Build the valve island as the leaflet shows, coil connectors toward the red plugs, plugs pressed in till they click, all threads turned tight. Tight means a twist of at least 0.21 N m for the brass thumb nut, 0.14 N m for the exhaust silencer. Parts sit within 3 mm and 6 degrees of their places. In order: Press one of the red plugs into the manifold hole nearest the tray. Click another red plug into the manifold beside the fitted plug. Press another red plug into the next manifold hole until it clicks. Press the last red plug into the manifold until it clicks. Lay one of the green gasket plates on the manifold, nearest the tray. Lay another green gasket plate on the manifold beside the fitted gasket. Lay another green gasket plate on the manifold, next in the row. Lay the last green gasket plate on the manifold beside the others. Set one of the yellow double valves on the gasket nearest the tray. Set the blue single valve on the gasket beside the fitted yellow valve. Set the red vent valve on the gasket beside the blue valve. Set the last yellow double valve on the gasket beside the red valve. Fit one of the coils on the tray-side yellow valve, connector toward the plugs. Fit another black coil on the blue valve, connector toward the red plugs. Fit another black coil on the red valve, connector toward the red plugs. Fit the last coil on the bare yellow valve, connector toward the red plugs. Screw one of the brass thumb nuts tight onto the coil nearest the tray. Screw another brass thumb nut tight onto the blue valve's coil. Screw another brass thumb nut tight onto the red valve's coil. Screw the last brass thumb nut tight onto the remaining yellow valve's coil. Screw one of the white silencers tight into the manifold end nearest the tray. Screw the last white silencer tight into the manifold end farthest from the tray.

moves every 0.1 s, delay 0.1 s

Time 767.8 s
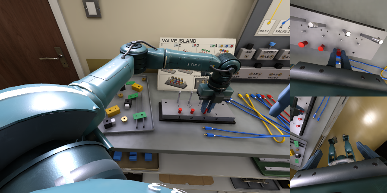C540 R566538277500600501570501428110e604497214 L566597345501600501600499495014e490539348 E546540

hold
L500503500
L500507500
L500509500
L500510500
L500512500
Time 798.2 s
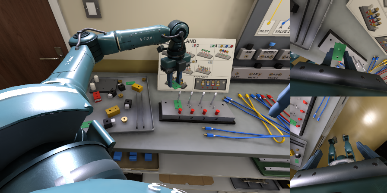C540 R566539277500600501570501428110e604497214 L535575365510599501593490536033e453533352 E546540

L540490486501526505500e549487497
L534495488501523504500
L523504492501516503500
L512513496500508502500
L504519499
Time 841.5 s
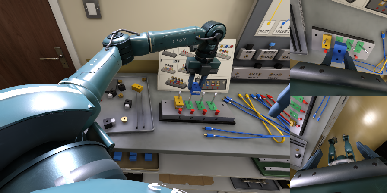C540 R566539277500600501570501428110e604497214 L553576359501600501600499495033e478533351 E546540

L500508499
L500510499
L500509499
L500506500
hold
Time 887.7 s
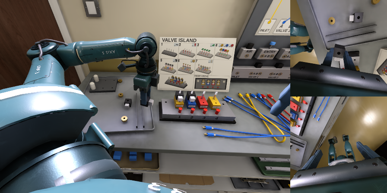C540 R566538277500600501570501428110e604497214 L504581346501600500542500591031e429538344 E546540

L551484512501527499500
L551485511500527499500
L551485511500527499500
L551485512500528499500
L551485512501528499500
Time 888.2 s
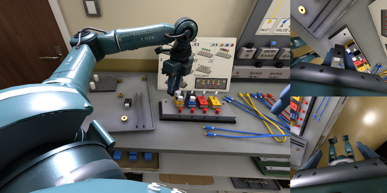C540 R566537277500600501570501428110e604497214 L532572352501600500582500557031e457532352 E546540

L550486512501527499500
L549487512501527500500
L546490511500525500500
L541496510500522499500
L528505508501515499500
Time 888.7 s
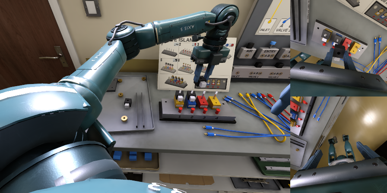C540 R566537277500600501570501428110e604497214 L558565358500600500600500510031e486528348 E546540

L514513505501508499500
L505520503
L501522501500501500500
L500514500
hold
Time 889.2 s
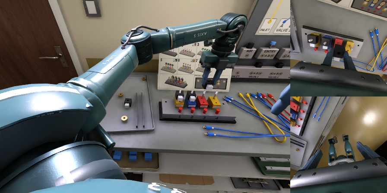C540 R566537277500600501570501428110e604497214 L567572360501600501600499494031e494531346 E546540

hold
hold
hold
L499504501
L499508501500499500500
L499510500
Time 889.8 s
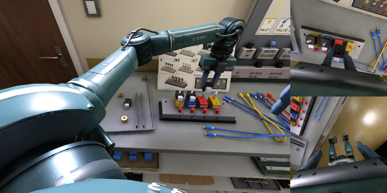C540 R566537277500600501570501428110e604497214 L567575361501600501600499494031e493531346 E546540

L500508500
L500505500
hold
hold
hold
L500506500
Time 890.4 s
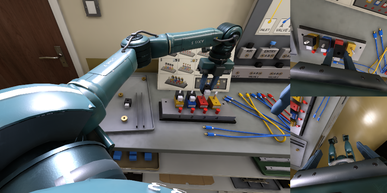C540 R566537277500600501570501428110e604497214 L567578361501600501600499495031e493533346 E546540

L500514500
L500517500
L500516500
L500513500
L500511500
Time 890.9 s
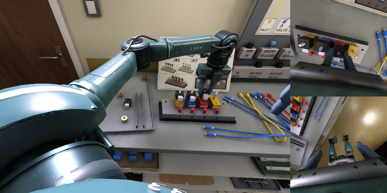C540 R566537277500600501570501428110e604497214 L567584361501600501600499495031e492536347 E546540

L500506500
L500502500500500500510
L500501500500500500509
hold
hold
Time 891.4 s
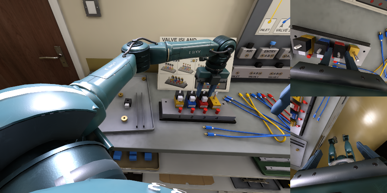C540 R566537277500600501570501428110e604497214 L567587361501600501600499495040e492538347 E546540

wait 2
L500488500
L500476500
L500466499
L498463500
L491470501
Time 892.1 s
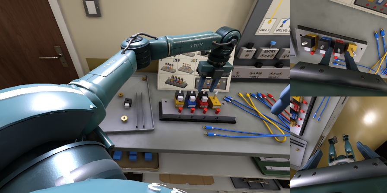C540 R566537277500600501570501428110e604497214 L567578360501600501600499495040e493534346 E546540

L481482501500500500506e483490506
L467493503e467496511
L456502504500501500500e455503513
L450509504e449506511
L448512504499501500500
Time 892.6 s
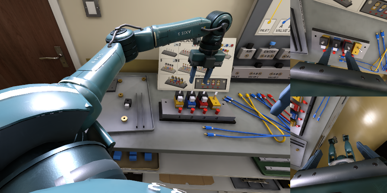C540 R566538277500600501570501428110e604497214 L553570362501600501600499494046e479530350 E546540

L448514504
L448514504
L448515504
L449514504500501501500
L448514504
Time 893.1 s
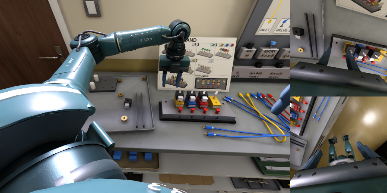C540 R566537277500600501570501428110e604497214 L525577364502600501600498493046e451535351 E546540

L449513504
L449513504499501500500
L448514504
L450515504
L453515504
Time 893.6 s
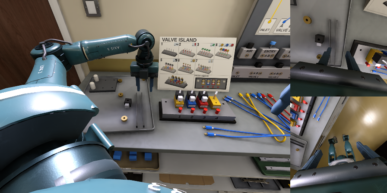C540 R566537277500600501570501428110e604497214 L497585366502600500600498492046e425539342 E546540

L461517503
L470519502500501501500
L482520501
L493518501
L499511500
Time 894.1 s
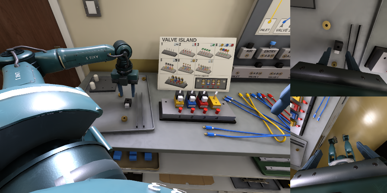C540 R566537277500600501570501428110e604497214 L478595368501600501600499491046e411540332 E546540

hold
hold
hold
L501508501
L502515501501501499500
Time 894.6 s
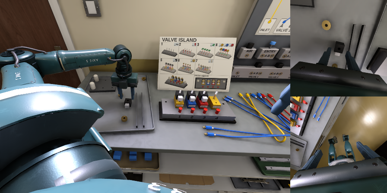C540 R566537277500600501570501428110e604497214 L478598368501600501600499491046e411540332 E546540

L501517500
L500514499
L500508500
hold
hold
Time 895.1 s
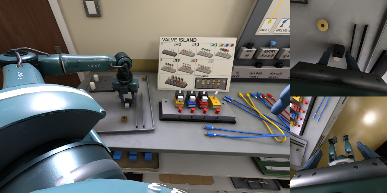C540 R566537277500600501570501428110e604497214 L478605368502600501599498490046e411540333 E546540

L500500500500500500460
L500500500500500500460
L500500500500500500460
L500500500500500500463
hold
hold
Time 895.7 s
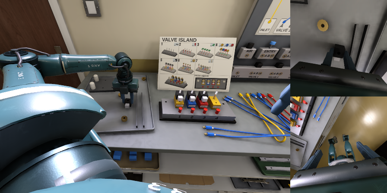C540 R566537277500600501570501428110e604497214 L478605368502600501599498490032e411540333 E546540

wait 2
L500488500
L500474500
L500460500
L501453499
L503456499
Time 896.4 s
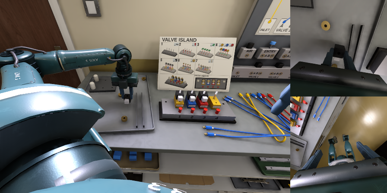C540 R566537277500600501570501428110e604497214 L478595368502600501599498490031e410540332 E546540

L508464499
L522473499
L537480498
Re500500501 L548487497500499500500e538492525
L553491496500499500500
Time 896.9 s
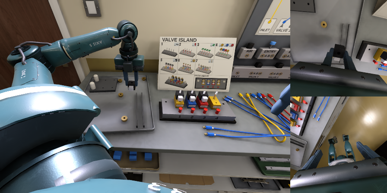C540 R566537277500600501570501428110e604497214 L488576367502600501599498490031e419538338 E546540

L554493496500499500500
L554496496
L555496496
L555495496500499499500
L554495496
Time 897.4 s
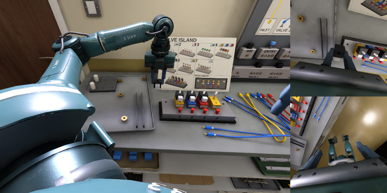C540 R566537277500600501570501428110e604497214 L517573365501600501600499491031e444535350 E546540

L554495496
L555495496501499500500e553491500
L555495497e554491496
L555495497e552493491
L554496496500500499500
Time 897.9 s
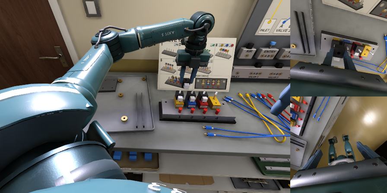C540 R566538277500600501570501428110e604497214 L547570362501600501600499493031e473531351 E546540

L553496496
L551496496501499499500
L545500497
L536504499
L522510500500500500500
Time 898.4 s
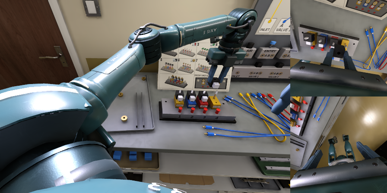C540 R566537277500600501570501428110e604497214 L574568360501600501600499494031e502528341 E546540

L508513501
L501509502
hold
hold
hold
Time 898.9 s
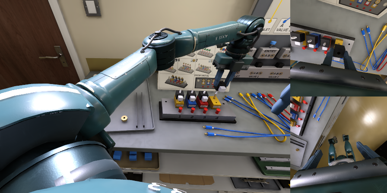C540 R566537277500600501570501428110e604497214 L580572360501600501600499494031e509530337 E546540

Re502496500 L499503499
L499508499
L500511499
L500511500
hold
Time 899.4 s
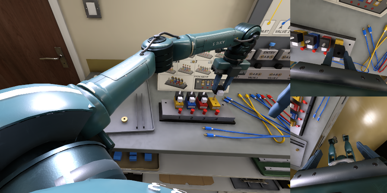C540 R566539277500600501570501428110e605497214 L580578360501600501600499494031e508532338 E546540

L500501500
hold
hold
L500506500
L500513500
L500517500
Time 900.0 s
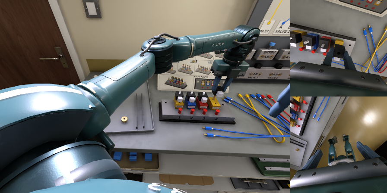C540 R566539277500600501570501428110e604497214 L580580360502600501600499494031e508534338 E546540

L500517500
L500514500
L500510500
L500506500
L500502500500500500510
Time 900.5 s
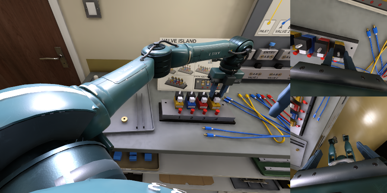C540 R566539277500600501570501428110e604497214 L580588360501600501600499494031e507537338 E546540

L500501500500500500509
hold
hold
hold
hold
L500488500
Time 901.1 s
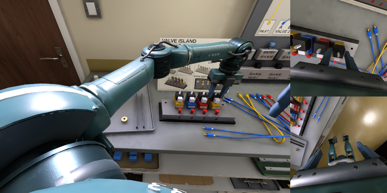C540 R566539277500600501570501428110e604497214 L581588360501600501600499494040e507538338 E546540

L500476500
L500464499
L499460499
L495466499500497500500
L488476498500493500500
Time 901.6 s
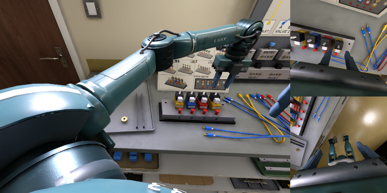C540 R566539277500600501570501428110e604497214 L580572360502600501600498495040e508531337 E546540

L475488496500485500500
L463497494500478500500
L455505493500473500500
L451511492499470500500
L450514491499469500500
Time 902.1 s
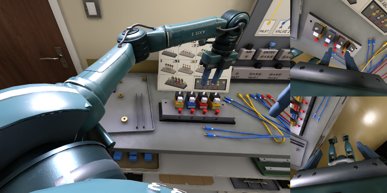C540 R566539277500600501570501428110e605497214 L563570357502600502595498531040e491529347 E546540

L449515491499469500500
L449515491499469500500
L450514491499470501500
L450515491499470501500
L450515492499469500500
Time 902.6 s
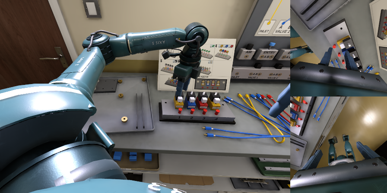C540 R566539277500600501570501428110e605497214 L535577352502600501563498578040e462534352 E546540

L450515492499469500500
L450515491499470501500
L450515491499470501500
L450514491500469500500
L450514491500469500500
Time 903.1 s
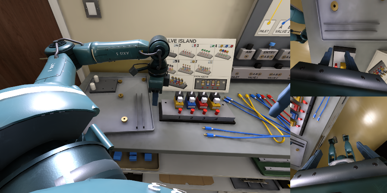C540 R566539277500600501570501428110e604497214 L508586347502600501510499599040e435538347 E546540

L451514492499470500500
L453515492499472501500
L456516492500473501500
L462518493500477500500
L471519495500483500500
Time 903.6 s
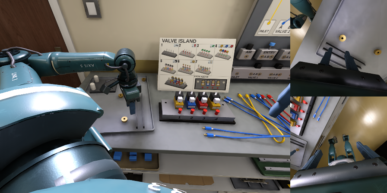C540 R566539277500600501570501428110e604497214 L483594343502600501457500590040e410539331 E546540

L484519498500490500500e488501487
L494518499e497502497
L499511500e500501501
Le501501501
hold
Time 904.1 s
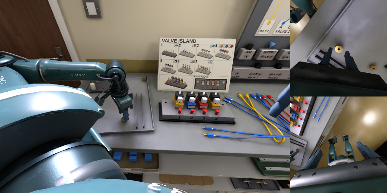C540 R566539277500600501570501428110e604497214 L477602342502600501446500584040e403539324 E546540

hold
L500507501499500501500
L500515501
L500517500
L500514500
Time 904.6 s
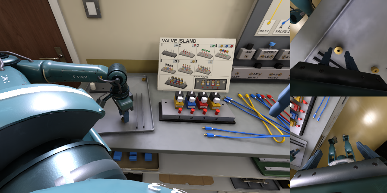C540 R566538277500600501570501428110e604497214 L477606342501600500446500584040e404539325 E546540

L500508500
hold
hold
L500500500500500500460
hold
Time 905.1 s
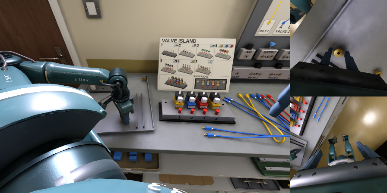C540 R566538277500600501570501428110e604497214 L477609342501600500446500584040e404539326 E546540

hold
hold
hold
hold
L501489500
L503478501500497500500
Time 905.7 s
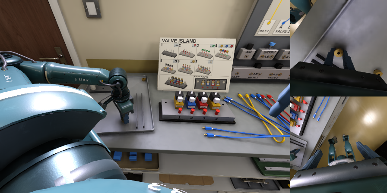C540 R566538277500600501570501428110e604497214 L477609342501600500446500584027e404539326 E546540

L514471505500486500500
L526469508500474500500
L536472512500464500500
L543475514500457500500
L546478515500453500500e545497533
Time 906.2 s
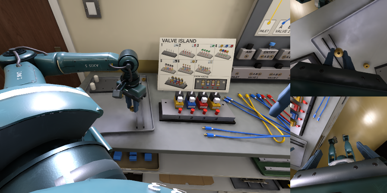C540 R566538277500600501570501428110e604497214 L489593346501600500416501554027e412540333 E546540

Re500498500 L548480515501451500500e547493529
L548481515501451500500e547491524
L547480515501451500500
L547480515500451500500
L547481515500451500500
